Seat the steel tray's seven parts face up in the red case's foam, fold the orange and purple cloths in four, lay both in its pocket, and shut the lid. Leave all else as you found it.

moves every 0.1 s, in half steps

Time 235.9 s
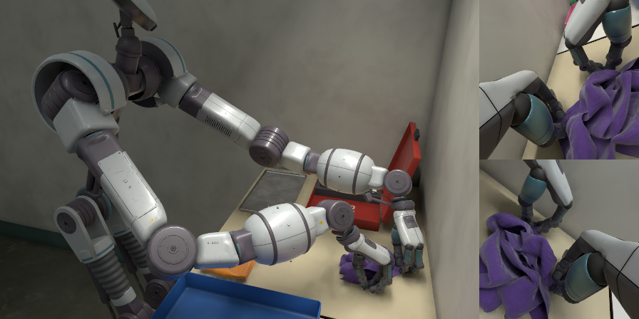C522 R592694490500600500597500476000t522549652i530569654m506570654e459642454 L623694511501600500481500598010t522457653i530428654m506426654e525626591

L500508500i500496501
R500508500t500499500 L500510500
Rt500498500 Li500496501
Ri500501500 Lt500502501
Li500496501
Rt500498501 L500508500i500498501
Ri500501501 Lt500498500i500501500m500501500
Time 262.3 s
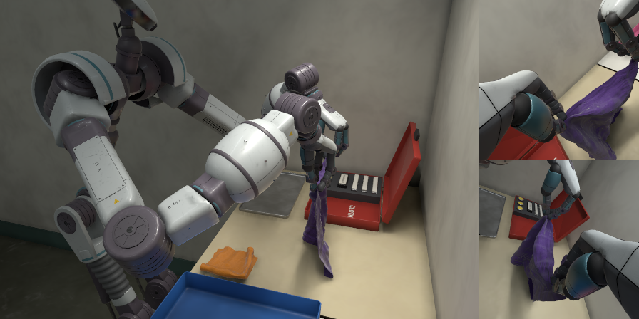C522 R550618500500600500576500565000t520550654i529560654m506563655e450613422 L568618552500600500417500556000t521447652i530431655m506434653e513640644

hold
hold
hold
hold
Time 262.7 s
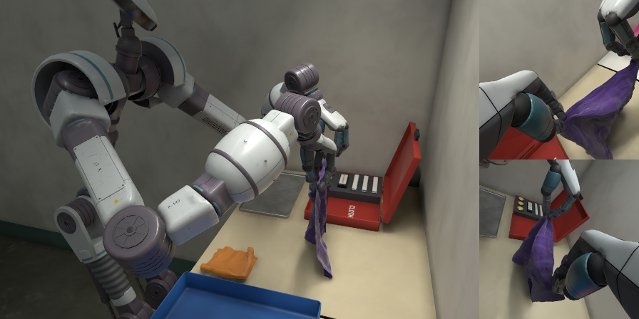C522 R550618500500600500576500565000t520550654i529560654m506563655e450613422 L568618552500600500417500556000t521447652i530431655m506434653e513640644

hold
hold
hold
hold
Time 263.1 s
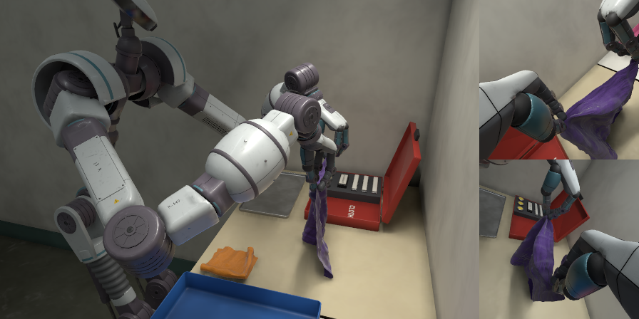C522 R550618500500600500576500565000t520550654i529560654m506563655e450613422 L568618552500600500417500556000t521447652i530431655m506434653e513640644

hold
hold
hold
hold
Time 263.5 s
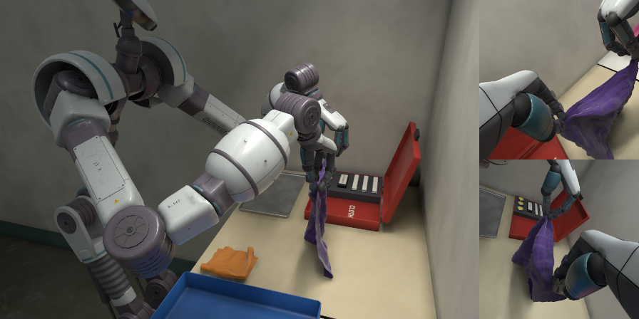C522 R550618500500600500576500565000t520550654i529560654m506563655e450613422 L568618552500600500417500556000t521447652i530431655m506434653e513640644

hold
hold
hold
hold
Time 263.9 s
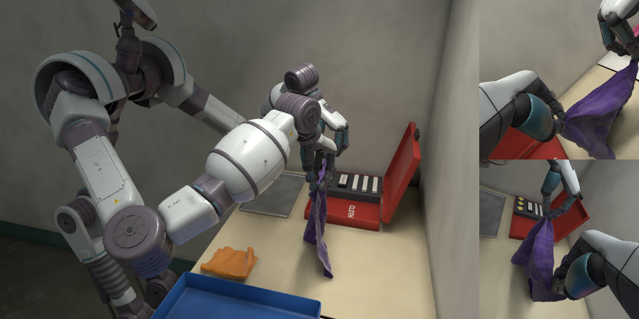C522 R550618500500600500576500565000t520550654i529560654m506563655e450613422 L568618552500600500417500556000t521447652i530431655m506434653e513640644

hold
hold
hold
R496496501 L496498501e502494512
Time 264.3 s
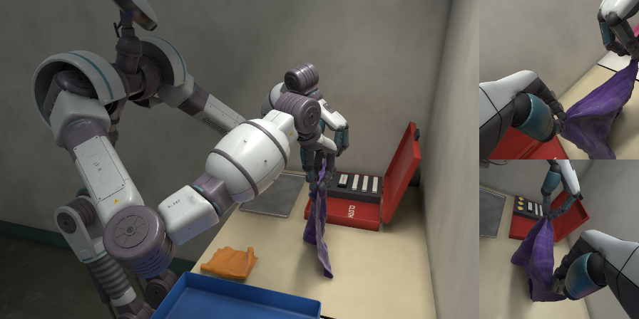C522 R550618500500600500576500565000t520550654i529560654m506563655e450613422 L568618552500600500417500556000t521447652i530431655m506434653e513640644

R490494503 L489494504e505486524
R478488505 L479488507e507474537
R467486508 L468486510498500501500e509468548
R457482509 L458482513e506462555
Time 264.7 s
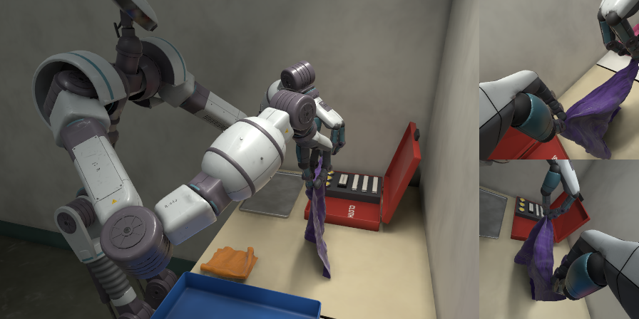C522 R547616501500600500576500565000t520550654i529560654m506563655e449612421 L565616553501600500417500556000t521447652i530431655m506434653e514635651

R449486512 L450486515e503462556
R445486511 L446486515e501460556
R441492512 L442494516e499458559
R435500514 L436500516e495464558
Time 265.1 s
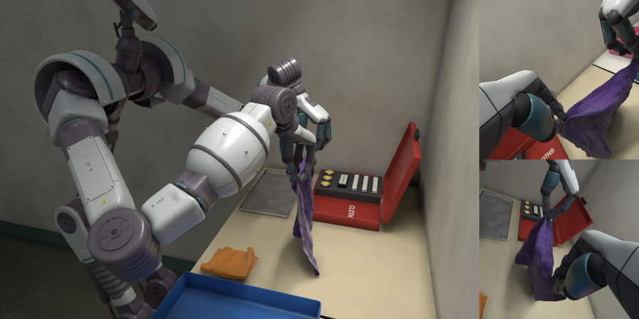C522 R536614504500600500576500565000t520550654i529560654m506563655e444612418 L554614556501600500417501556000t521447652i530431655m506434653e514627662

R433506514 L434506516e487480546
R443512513 L443512513
R461520508 L461520508
R488534502 L488532502501502502500
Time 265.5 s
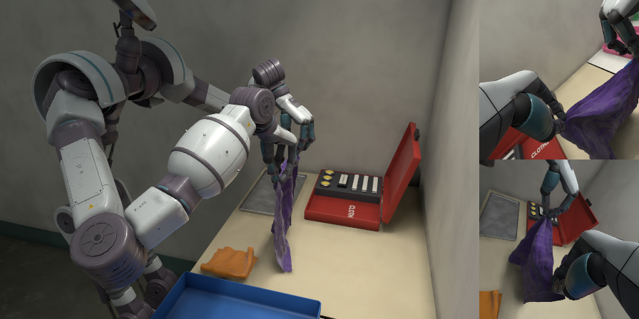C522 R524616506500600500576500565000t520550654i529560654m506563655e437614415 L542616559501600499417501556000t521447652i530431655m506434653e511626670

R510546497 L511546496501504502500
R525558492 L527558492501504502500
R531562491 L532562490500504500500
R532558490 L532558488500504500500
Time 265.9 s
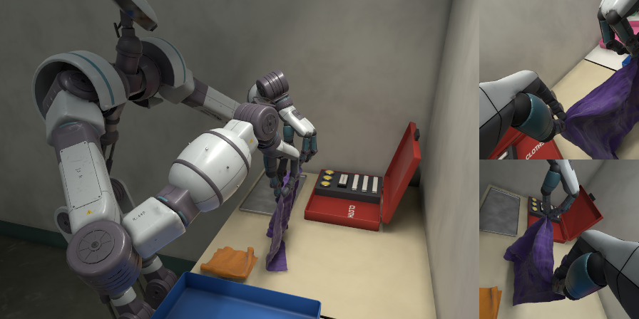C522 R528626505500600500576500565000t520550654i529560654m506563655e434618416 L546627558500600500419500558000t521447652i530431655m506434653e507629671

R532552488 L532552490499504498500
R536548487 L534548489499504498500
R536546489 L536548489
R540546488500502500500 L540546488498504501500e486528483
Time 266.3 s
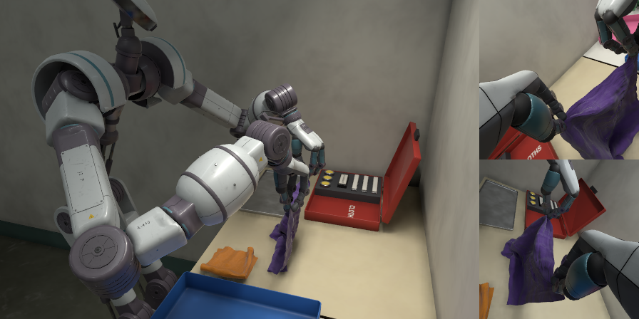C522 R535637503499600500576500566000t520550654i529560654m506563655e434622418 L553637555500600500420500560000t521447652i530431655m506434653e505633671

R541544485499504498500 L542544487e488530481
R541544485 L542544487500504500500
R542542487499504498500 L541542485
R542542487 L541542485499504498500
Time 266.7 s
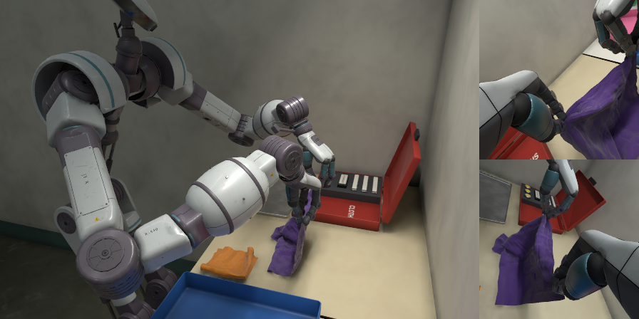C522 R543645500500600500577500564000t520550654i529560654m506563655e436625421 L561646552499600500422499562000t521447652i530431655m506434653e504637667

R542542487 L542542487
R542542487500502500500 L542542487499504498500
R542542487 L542542487
R541542485 L542542487499504498500
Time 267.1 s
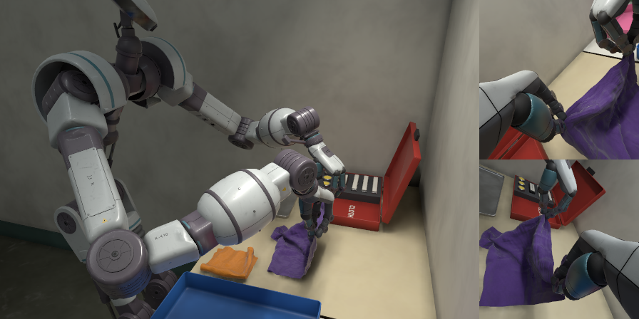C522 R552654497499600500578501563000t520550654i529560654m506563655e439628424 L570654550500600500423500564000t521447652i530431655m506434653e504639664

R541542485499502498500 L544540486
R544540486499504498500 L543540484499504498500
R543542484 L543540484500504500500
R543540484e517504516 L542540487500504500500
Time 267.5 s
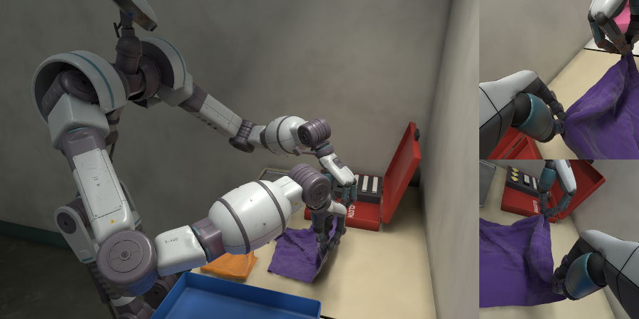C522 R560663494499600500579501561000t520550654i529560654m506563655e442630428 L579663546500600500425500566000t521447652i530431655m506434653e505641659

R544538486499502498500e519502515 L544540486497504499500
R545536484 L544538486499504498500
R546538486500502500500 L546538486499504498500
R547534483500504500500 L547534483499504498500
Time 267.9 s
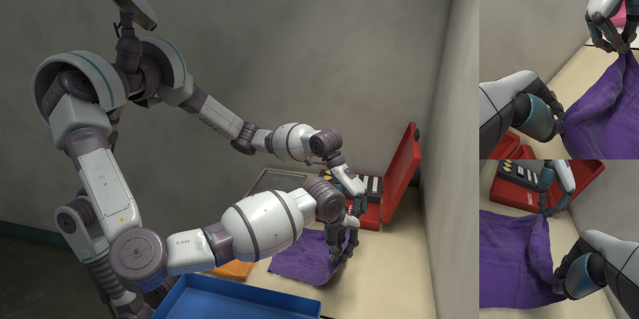C522 R569670491499600500580501561000t520550654i529560654m506563655e447631432 L588670543500600500427500568000t521447652i530431655m506434653e507641654

R548534485 L547536483500504500500
R548534485499502498500 L548534485500504500500
R547534483499502498500 L547532483499506498500
R549532483 L548532485499506498500
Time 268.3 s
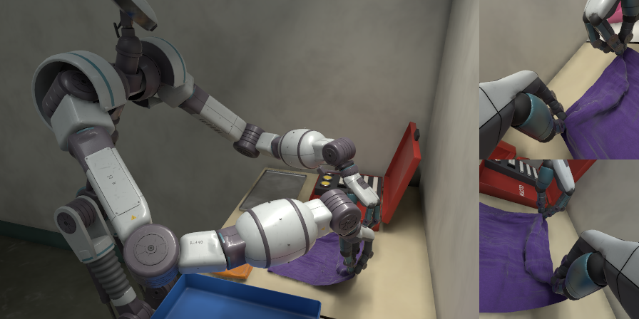C522 R579677487499600500581501559000t520550654i529560654m506563655e453632437 L597677540499600500430500571000t521447652i530431655m506434653e510641647

R550530485499504498500 L549532483
R550528485 L552528484499504498500
R551528482499504498500 L551528482499504498500
R553526481499504498500 L550528485499504498500
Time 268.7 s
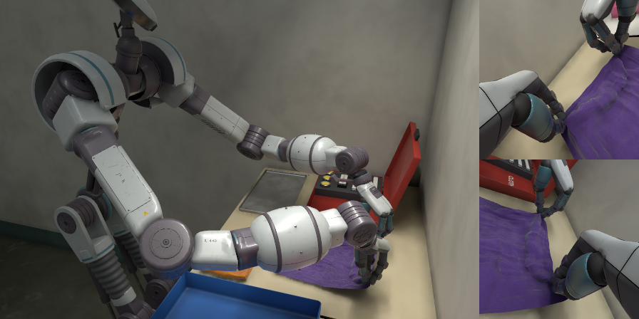C522 R589683484499600500582500557000t520550654i529560654m506563655e460631443 L607684537500600500432500573000t521447652i530431655m506434653e514640639

R552526484499506498500 L551524482498504501500
R552524484 L552524484500504500500
R550522485497504499500 L549522483499504498500
R542520487 L541522485
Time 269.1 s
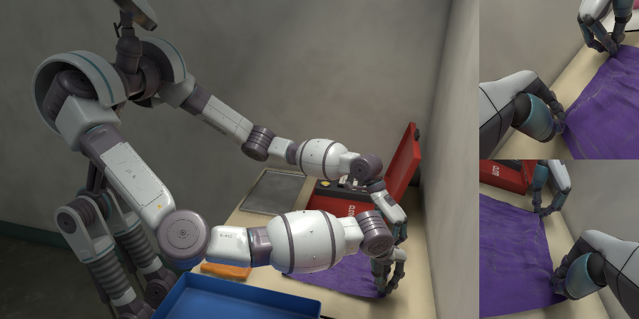C522 R600688481500600500583500555000t520550654i529561654m506563655e468629450 L618689533499600500434500575000t521447652i530431655m506434653e518638630

R532518488 L534516489
R522510491 L521510493
R513506496 L513506496
hold
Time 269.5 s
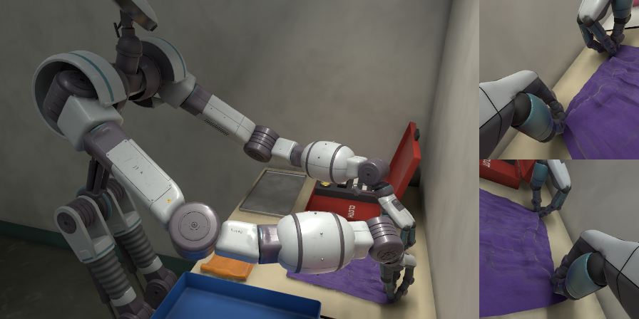C522 R605691479500600500584500555000t520550654i529560654m506563655e473627455 L623691531500600499434500576000t521447652i530431655m506434653e520636624

R502500499
hold
hold
hold
L501500502
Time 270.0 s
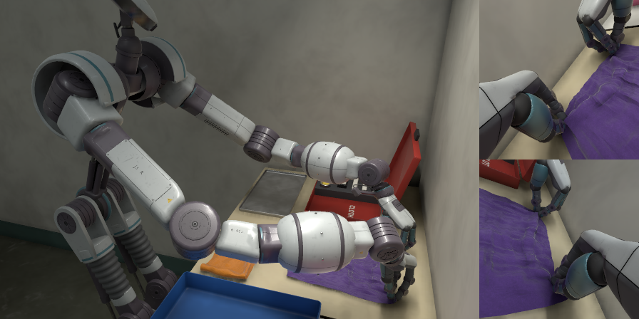C522 R605691479500600500584500555000t520550654i529560654m506563655e473627455 L623691531500600500434500575000t521447652i530431655m506434653e520636624

L502500506500502500500
L505500509500504500500
L505500511500504500500
L505502509500504500500
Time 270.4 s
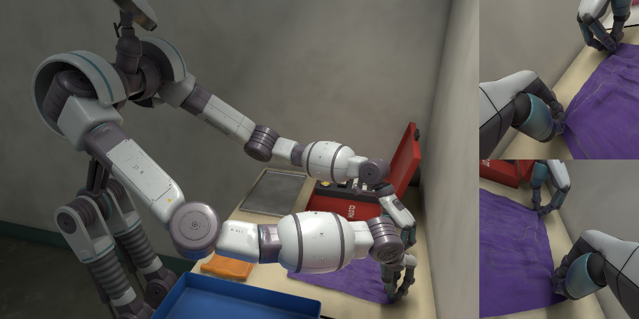C522 R605691479500600500584500555000t520550654i529561654m506563655e473627455 L624691533500600500436500577000t521447652i530431655m506434653e520636625

L503502510500504500500
L505502509500504500500
L505500511500504500500
L505502509500504500500
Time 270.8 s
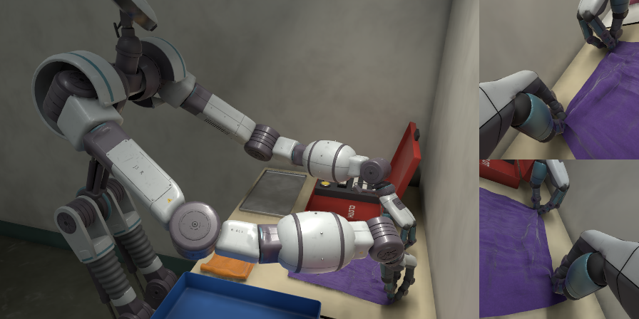C522 R605691479500600500584500555000t520550654i529561654m506563655e473627455 L625692535500600500438500579000t521447652i530431655m506434653e521635625

L503502510500504500500
L503502510502504499500
L505500511502504499500
L505500509
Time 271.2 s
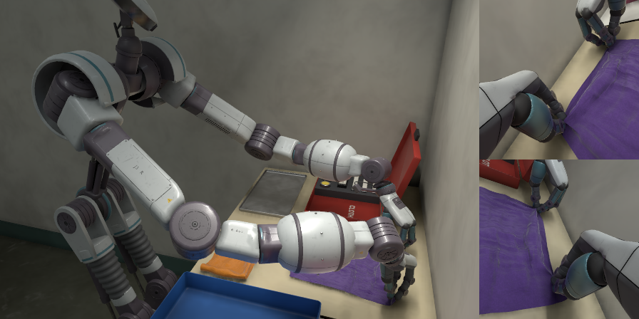C522 R605691479500600500584500555000t520550654i529561654m506563655e473627455 L626692536500600500440500580000t521447652i530431655m506434653e521635626

hold
hold
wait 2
R500502500
L500502500
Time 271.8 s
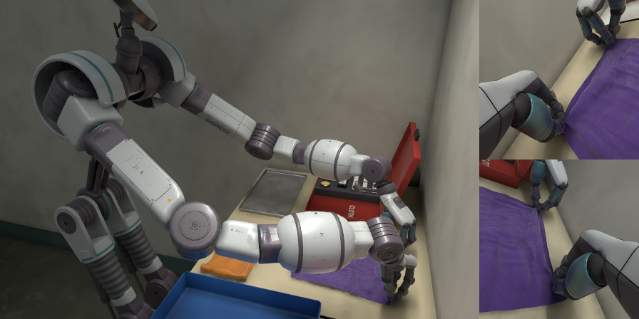C522 R605691479500600500584500555000t520550654i529561654m506563655e473627455 L626692537500600500441500581000t521447652i530431655m506434653e521634626

R500504500
hold
L500502500
R500502500
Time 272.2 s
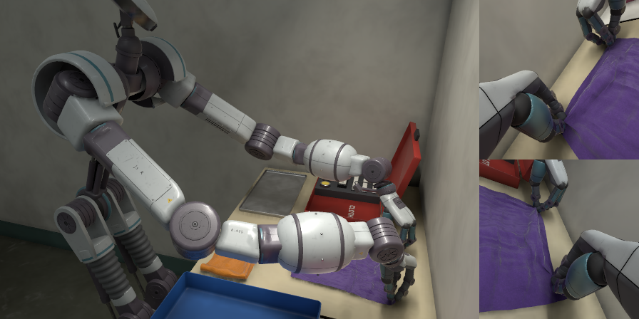C522 R605692479500600500584500555000t520550654i529561654m506563655e473628455 L626693537500600500441500581000t521447652i530431655m506434653e521635626

R499500498t503515495i500493497m500497498 L502500499t502492497i499510497m500501500
R501498497t502508498i500501500m500499499 L504498499t501500500i499504499m500498501
Rt502499499i500505500m500504499 L504496499t501508501i499497499m500494501
R504498499t502502500i500505501m500501500 L504498501t501506501i500499499m500496501
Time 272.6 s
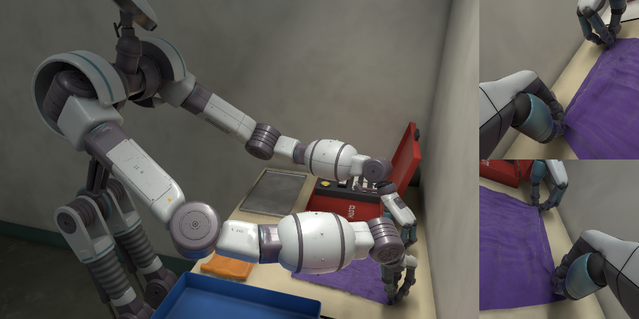C522 R605691478500600500584500555000t520549653i530563655m506565654e474627455 L627692537500600500441500581000t521451652i530431654m506430654e521634625

Rt502498500i500509502m500504500 L504498501t501510501i500494500m500495501
R502498499t502499500i500503500m500502500 L504500501t500504501i500497501m500498501
R502498499t501496500i500504499m500505500 L504500499t500505500i500495500m500495500
R503498497t500500499i500498499m501500500 L504500499t500501500i500499500m500498500
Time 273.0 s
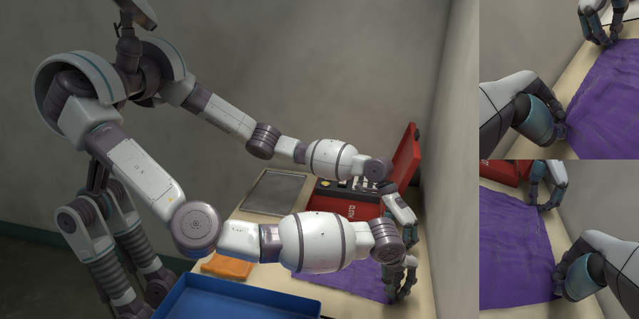C522 R606691478500600500584500555001t521548653i530568655m506569654e474627455 L627692537500600500441500581012t521458653i530426654m506426655e522634625

Rt500497500i500503500m500503500 L506500498t500504500i500496500m500495500
R501500497m500501500 L504500501t500502500i500498500m500499500
R502502499t500494500i500505499m499505500 L504502501t500505500i500495500m500496500
Rt500499500i500501500m500501500 L504500501t500501500i500499500m500499500
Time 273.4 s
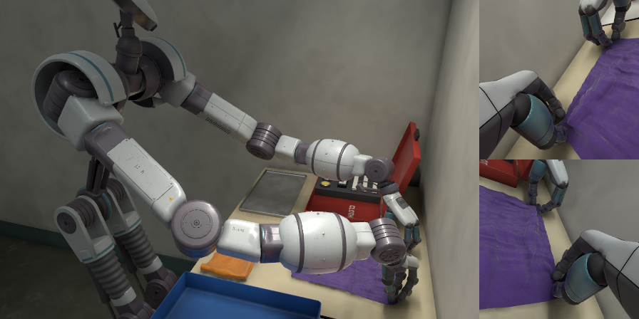C522 R606691478500600500584500555007t521544653i530571654m506572654e474627456 L628692537500600500441500581019t521462653i530422654m506423655e522633624

R502500499t500496500i500504500m500504500 L504500501t500504500i500496500m500496500
R501500497t500494500i500506500m500506500 L504500501t500506500i500494500m500494500
hold
hold
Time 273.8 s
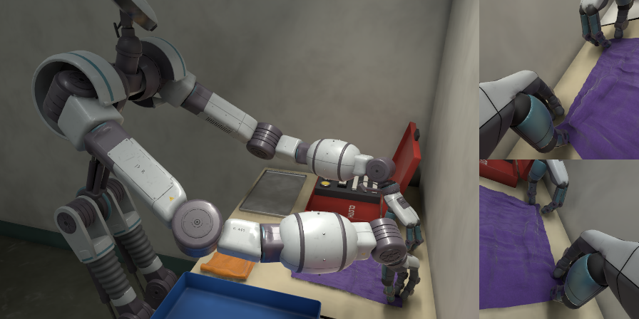C522 R606691477500600500584500555018t521539653i530577654m506578654e475627456 L629692537500600500441500581030t521467653i530417654m505417655e523633623

hold
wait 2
R500494500t500498500i500502500m500502500 L500494500t500502500i500499500m500498500
R500488500 L500486500
R502476499t500495500i500505500m500505500 L500472500t500505500i500495500m500495500
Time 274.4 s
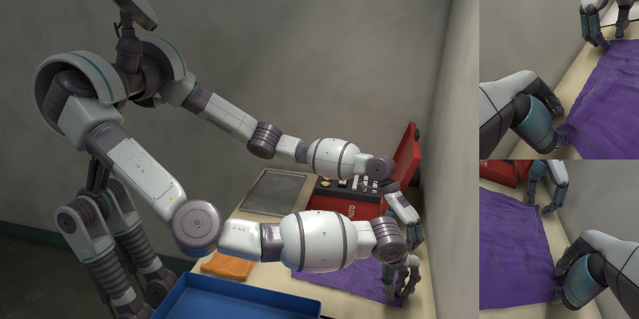C522 R606690477500600500584500555023t521536653i530579654m506580654e475626455 L629690537500600500441500580034t521469653i530415654m505414655e523633624

R500470500t500492500i500508500m500508500 L498464501t500505500i500495500m500495500
R494464502502506499500 L494458502500498500500
R487462504502510499500 L489458505498494501500i500498500
R477464507500518500500 L480462508499488503500
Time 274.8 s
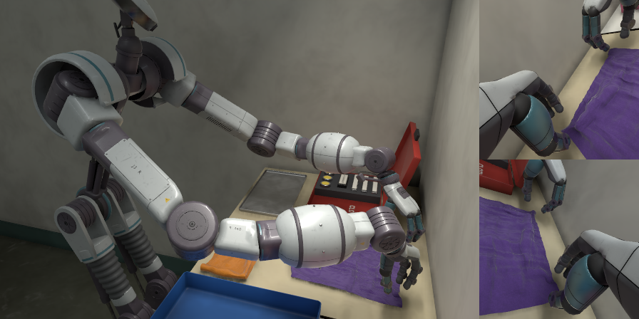C522 R605683478500600500586500550037t521529653i530587654m506587654e473626452 L628682538500600500438500579043t521474653i530410654m505410655e523632627

R474464512500522500500 L474464512501486502500
R476474510500520500500 L478474509500488500500
R483484507503514501500 L485484507500490500500
R492494502 L493494504
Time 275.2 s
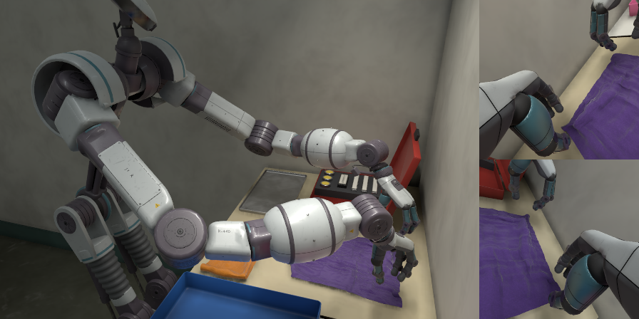C522 R601678480500600501592500539038t521529653i530587654m506587654e467628447 L623677540500600500432500573043t521474653i530410654m505410655e521633632

L498500501
hold
hold
hold
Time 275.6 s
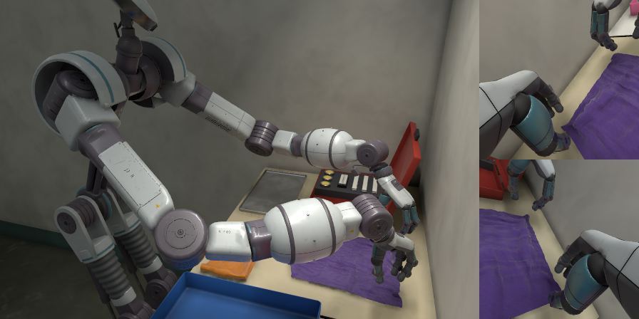C522 R601678480500600501592500539038t521529653i530587654m506587654e467628447 L623678540500600500432500573043t521474653i530410654m505410655e521633633

R497498503500504500500t500496500i500503500m500503500 L496500501500498500500t501504500i500497500m500497500
R494500506500508500500t500493500i500507500m500507500 L492500502500496500500t501506500i500495500m500495500
R486502509498514501500t500492500i500508500m500507500 L485502505500492500500
R481502512497520499500i500505500 L478500509500488500500t500503500
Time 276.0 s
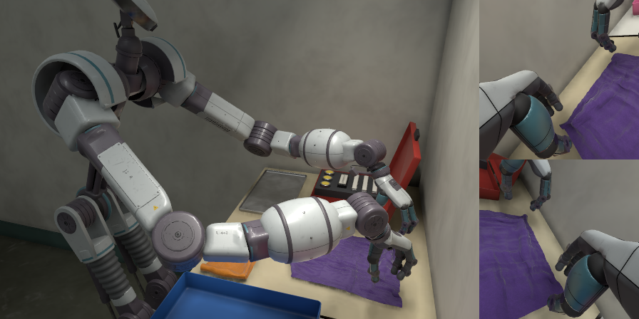C522 R599678481500600500595500532051t521522653i530594654m506594654e465629446 L621678540500600500429500570053t522479653i530405654m505405655e520634634

R472502517497526499500 L471502513500484500500
R463504522500532500500 L463502516500482500500
R458504526500536500500e467526494 L457506516500482500500
R456508526500538500500e468530497 L455506516500480500500
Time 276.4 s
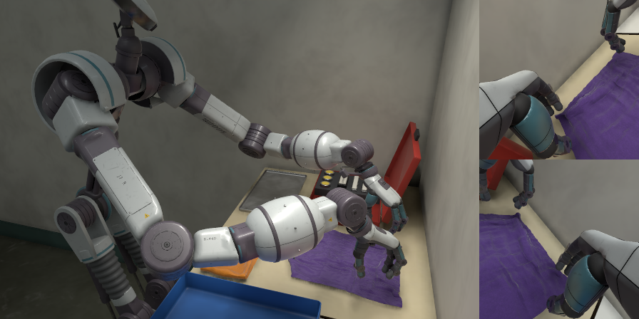C522 R592678486501600500599499510054t521521653i530595654m506595654e459634445 L614678543500600500421500561054t522479653i530405654m505405655e515639640

R456508526498538501500e471532503 L455508518500480500500
R454512527498538501500e472536511 L453512517500480500500
R450512528500540500500e474536517 L451512517500482500500
R448514529500540500500 L448514516501482502500
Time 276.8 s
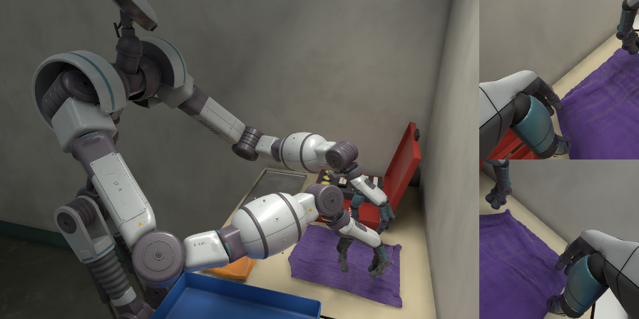C522 R582680491501600500598499482054t521521653i530595654m506595654e453641446 L604680547501600499413501549054t522479653i530405654m505405655e508644646

R446530529501540502500 L445532519503482501500
R449542526499536503500 L448542516503484501500
R465548517499522503500 L466546513500490500500e472520517
R482544510498508501500 L485542505500496500500
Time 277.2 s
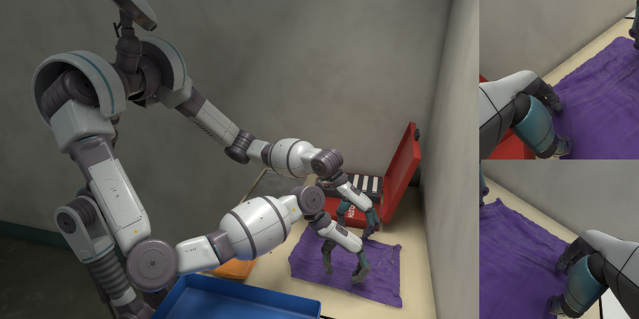C522 R574688495501600500593499463054t521521653i530595654m506595654e447649451 L596688550501600499409501541054t522479653i530405654m505405655e501649651

R496536501 L496534501
R498526501 L497526499
R500512500
L500504500
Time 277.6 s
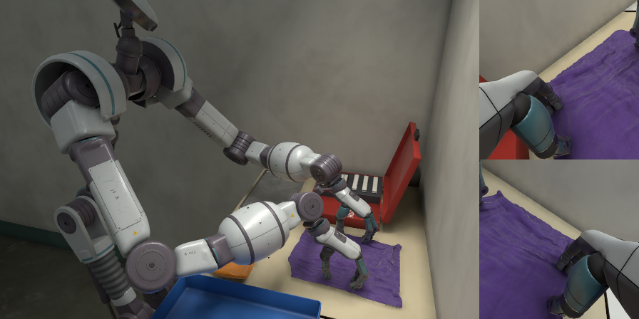C522 R573692495501600500593499463054t521521653i530595654m506595654e446651453 L595692550500600500409500541054t522479653i530405654m505405655e499650651

hold
hold
hold
R500502500 L500502500
R500504500 L500504500
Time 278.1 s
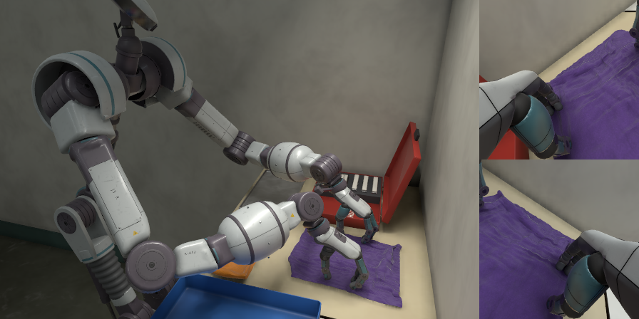C522 R573693495500600500593499463054t521521653i530595654m506595654e446651453 L595693550500600500409500541054t522479653i530405654m505405655e499650651

R500506500 L500506500
R500508500 L500506500
R500508500 L500506500
R500508500 L500508500
